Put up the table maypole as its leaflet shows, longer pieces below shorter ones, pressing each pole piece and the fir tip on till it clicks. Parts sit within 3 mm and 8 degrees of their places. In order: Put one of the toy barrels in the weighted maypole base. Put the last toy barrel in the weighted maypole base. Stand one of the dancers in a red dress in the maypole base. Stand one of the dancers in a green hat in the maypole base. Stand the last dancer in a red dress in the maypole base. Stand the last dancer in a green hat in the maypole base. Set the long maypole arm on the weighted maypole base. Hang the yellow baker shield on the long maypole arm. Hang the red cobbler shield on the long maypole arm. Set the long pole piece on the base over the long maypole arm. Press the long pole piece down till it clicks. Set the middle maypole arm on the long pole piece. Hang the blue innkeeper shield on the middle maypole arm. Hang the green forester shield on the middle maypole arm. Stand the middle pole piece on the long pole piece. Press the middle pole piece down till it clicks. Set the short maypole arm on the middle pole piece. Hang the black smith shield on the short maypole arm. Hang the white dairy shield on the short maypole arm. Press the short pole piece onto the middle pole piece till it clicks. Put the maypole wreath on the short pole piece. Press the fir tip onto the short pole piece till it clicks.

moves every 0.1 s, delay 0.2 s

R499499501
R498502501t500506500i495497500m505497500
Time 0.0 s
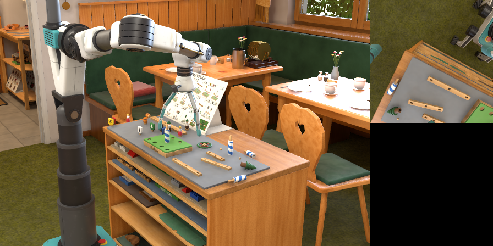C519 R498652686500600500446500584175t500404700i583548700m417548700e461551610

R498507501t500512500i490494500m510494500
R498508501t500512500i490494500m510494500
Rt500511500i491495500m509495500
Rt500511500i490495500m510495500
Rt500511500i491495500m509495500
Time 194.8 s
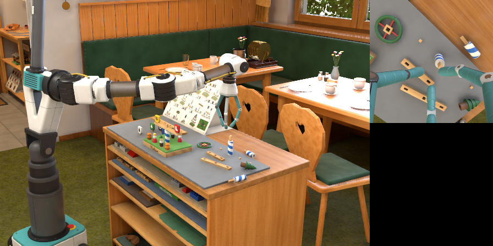C519 R549682769498600500567501426028t500479699i517510699m482510699e476621718

R501507500500505498500
hold
hold
R498498500500500500500
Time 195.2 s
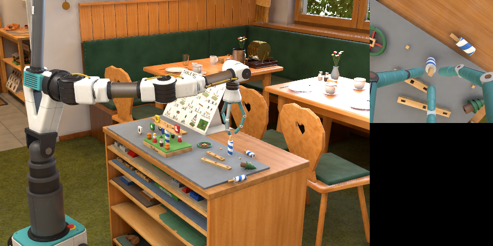C519 R551687769500600500559500419028t500479699i517510699m482510699e476622719

hold
R498498500
Rt500501500i499499500
R497506500500502500500t500502499i497498499m503498499
R496515499500504500500t500500501i500499500m500500501
R496522499500504500500t500501500i498499500m502499500
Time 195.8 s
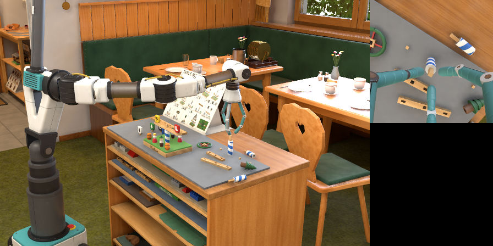C519 R551687769500600500559500419026t500480699i516509699m483510699e476623719

R497523499t500506499i493496498m506496498
R497517500t500501500i500501500m501500500
Ri502501501m499501501
hold
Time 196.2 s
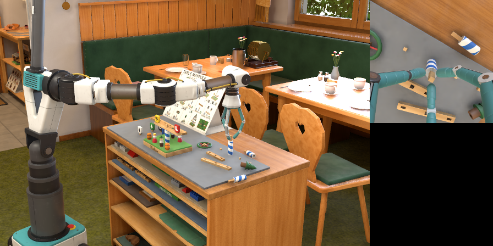C519 R550695769500600500556500417017t500484699i512507698m487507698e476626718

hold
hold
Rt500504500i496498500m504498500
Rt500505500i495497500m505497500
Rt500505500i495497500
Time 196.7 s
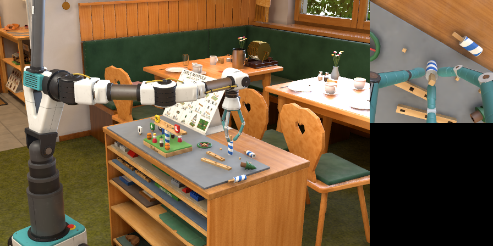C519 R550696769500600500556500417022t500482700i515508700m485509700e476626718

Rt500505500i495497500m505497500
Rt500505500i495497500m505497500
Rt500505500i495497500m505497500
Rt500502500i497499499m503498499
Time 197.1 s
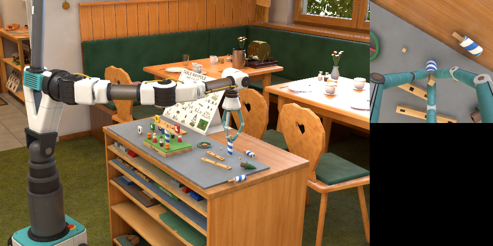C519 R550696769500600500556500417009t500489700i510505700m490506700e476626718

Rt500507497i489495495m510494495
Rt500512495i482490492m517490492
Rt500515493i479488490m521488490
hold
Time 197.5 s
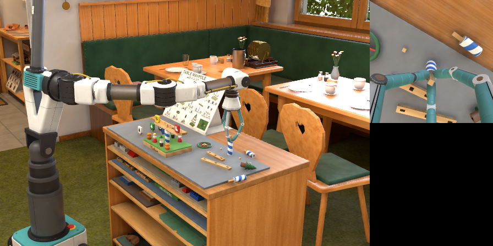C519 R550696769500600500556500417008t500491699i510505700m490505700e476626718

hold
hold
R498489500500501500500t500514495
R495480501
R483469505
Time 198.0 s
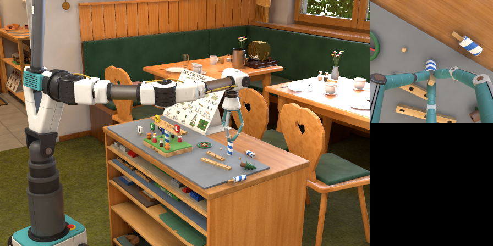C519 R550695768500600499556500417008t500492699i510505700m490506700e476626718

R468463509
R453461513
R443461516i480492491m520491491e493489472
R436463518501499500500
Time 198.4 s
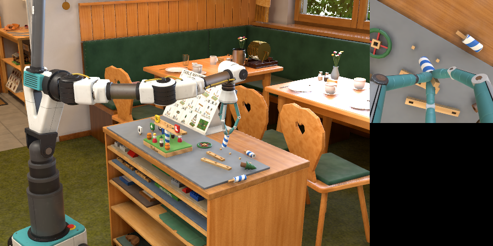C519 R543685771500600500555499416002t500495697i508502699m492503699e475623712

R433465519
R432467519
R432468520t500509496i479493491m521491491
R431470520
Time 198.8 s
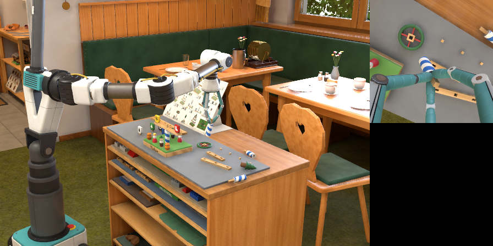C519 R522674777501600500556500417002t500496697i508502699m492503699e473620704

R430471520
R429473520
R429477520t500509497m521492491
R432482520e502493510
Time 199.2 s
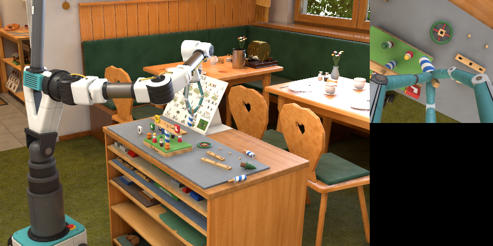C519 R500665784501600500556500417001t500496697i508503699m492503699e472618703

R439489518499499501500
R454500513i479494491m521492491
R470509508
R484510504
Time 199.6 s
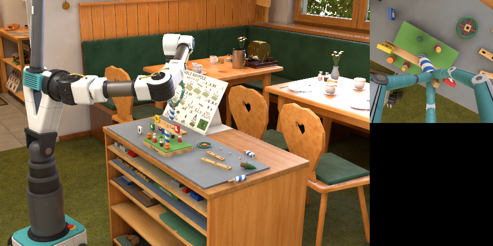C519 R480661790501600500556499417001t500496697i508503699m492503699e473616706

hold
hold
hold
Rt500508497i478494491m522493491
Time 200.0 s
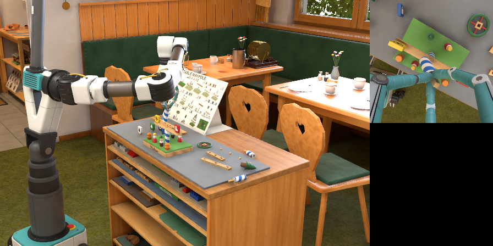C519 R476663791500600500556500417001t500496697i508503699m492504699e473617706

hold
R498498501499500499500
R497497502495500496500
R496496504490500493500e504489523
R494496507484501489500e504478533
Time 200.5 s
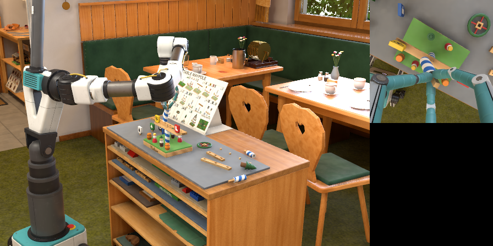C519 R476663791501600499556499417001t500496697i508503699m492504699e473617707

R494495507483501488500e502471537
R494495507484501488500
R496496504488500491500
Re499484513
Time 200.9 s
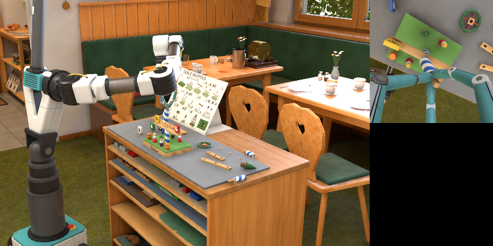C519 R476662792511598483555480419001t500496697i508503699m492504699e474609719

hold
Rt500507497i478495491
hold
hold
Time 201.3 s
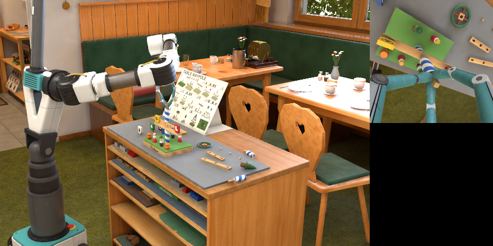C519 R476662792517595475553470421001t500496697i508503699m492504699e474605722

hold
R498501500
R498503500501501500500t500506498m523494490e500500496
R498506500e500499496
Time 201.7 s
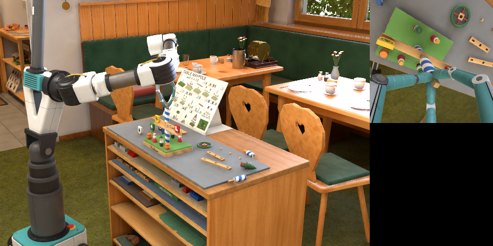C519 R476662792517595475553470421001t500496697i508503699m492504699e474604722

R499506500e500499496
R498507500i477495491e501500497
R499507500e499500496
R499506500e499498497
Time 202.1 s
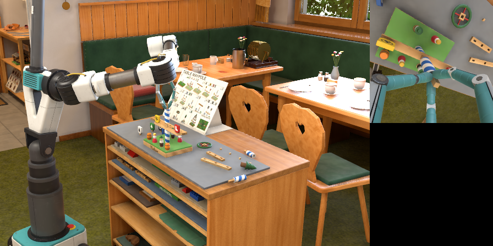C519 R476664792517596476553470420002t500496697i508503699m492504699e474604722

R498504500i477496491e499497497
R498504500e499497497
R498504500e499497497
R499505500t500505498e499497497
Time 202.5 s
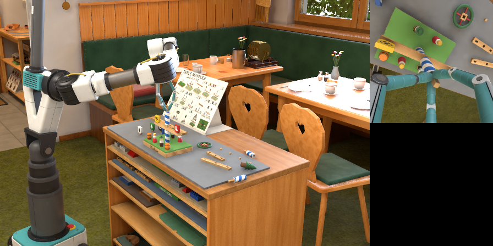C519 R476666792517596476553471420002t500496697i508504699m492504699e473603721

R499505500
R499505500
R498505500
hold
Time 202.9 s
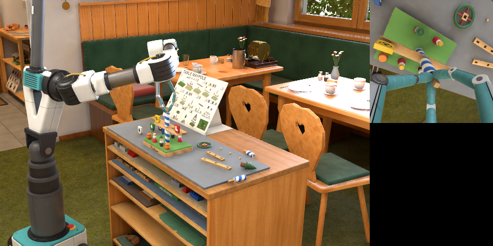C519 R476668792517596476553471420002t500496697i508504699m492504699e473602721

hold
hold
Rt500504499i480494492m521494492
Rt500502500i491498497m510498497
Rt500499500i500501500m499500500
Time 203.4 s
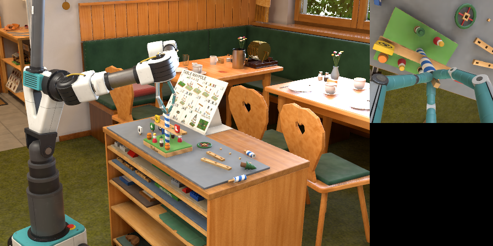C519 R476669792517596476553471420002t500496697i508504699m492504699e473602721

Ri501501500m499501500
R499500500t500498500i501501500m499501500
Rt500497500i501501500m499501500
Rt500495500i503502500m497502500
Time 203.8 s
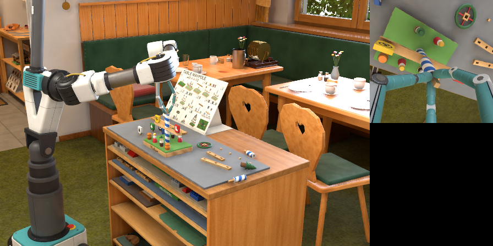C519 R476669792517596476553471420005t500495697i510505700m490505700e473602721

Rt500487502i507504500m494504500
Rt500484503i506504500
Rt500484503
Rt500487503
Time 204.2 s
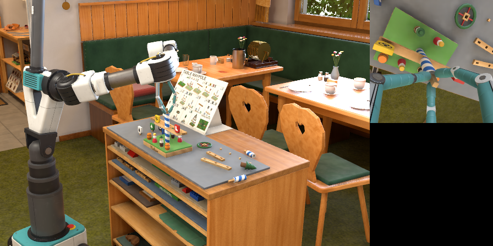C519 R476669792517596476553471420017t500489697i515508700m485508700e473602721

Rt500500501
Rt500505500
hold
hold
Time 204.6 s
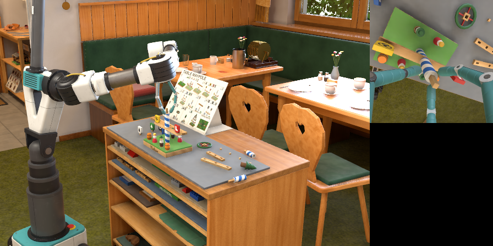C519 R476670792517596476553471420028t500477700i517509700m483509700e473602721

hold
hold
hold
R498494501501500501500t500501500i499500500m501500500
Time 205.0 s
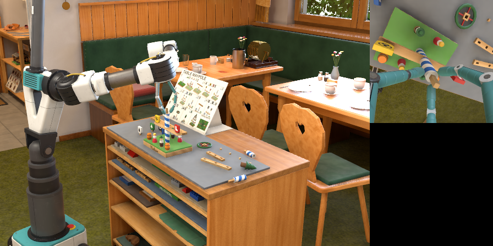C519 R476670792517596476553471420026t500480700i517509700m483509700e473602721

R498490501503499503500
R499487499509499506500
R500487497514499509500
R502490494517500511500
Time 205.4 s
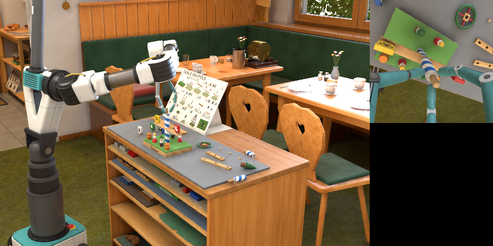C519 R475668792515596478554473420024t500481700i516509700m484509700e473602719

R502495493517500512500
R502504495513500509500
R501511497
R499510499
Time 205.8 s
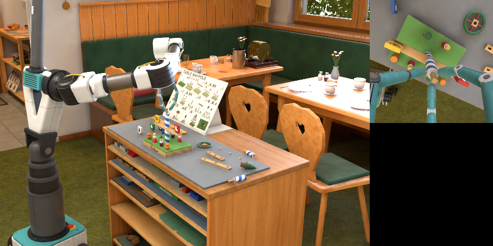C519 R476666792503600495556494417024t500481700i516509700m484509700e472608706

hold
hold
R498499500501500500500
hold
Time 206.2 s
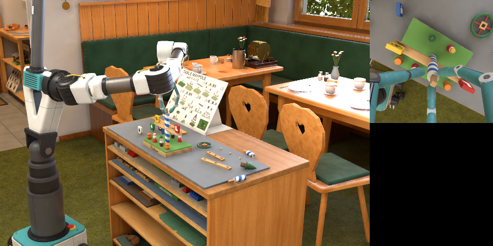C519 R476669791500600500556500417024t500481700i516509700m484509700e472610704

hold
hold
Rt500506500i495497500m505497500
hold
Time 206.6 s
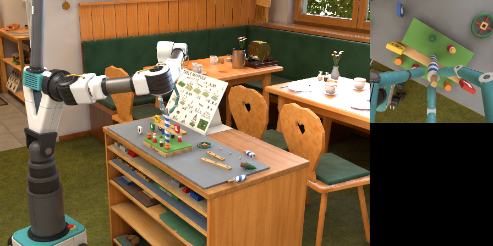C519 R476669792500600500556500417024t500481700i516509700m484509700e471610704

Rt500506500i495497500m505497500
Rt500506500i495497500m505497500
Rt500506500i499500500m501500500
Rt500506499m501500499
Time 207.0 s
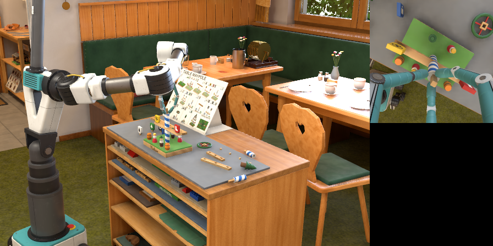C519 R476669792500600500556500417012t500489700i512506700m488506700e471610703

Rt500506500
Rt500504498i492496497m508496497
Rt500508496i485491494m516491494
Rt500513493i478487490m522487490
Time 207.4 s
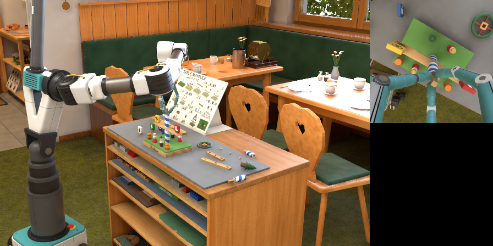C519 R476669792500600500556500417009t500495700i512507700m488507700e471610703

hold
Rm522488491
hold
hold
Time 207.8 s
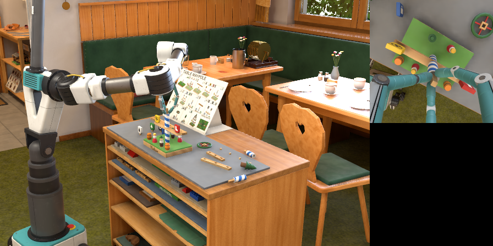C519 R476669791500600500556500417007t500496698i512506700m489506700e471610704

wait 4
R498502501
R498504501500500499500
R498507501
R498509501
R499510501
R499510501
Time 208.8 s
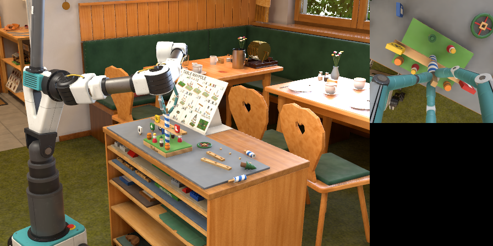C519 R476670792501600500556499417007t500496698i512506700m488506700e472610704

hold
hold
R499505501
R499501500
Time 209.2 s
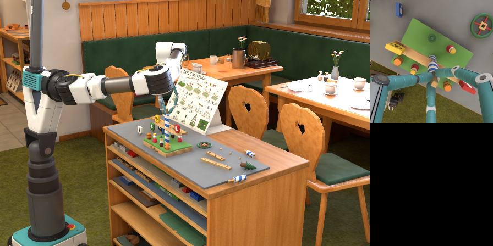C519 R475670792502600500556499417007t500497698i512506699m488506699e472610704

R499498500
R499496500
hold
hold
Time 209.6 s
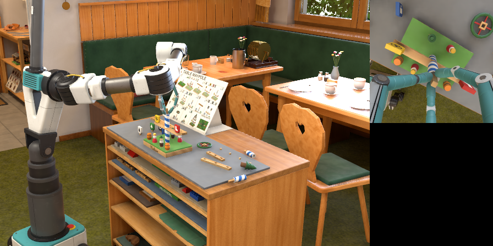C519 R476670792501600500556499417007t500496698i512506700m488506700e472610704

hold
R498495501
R498494501
hold
hold
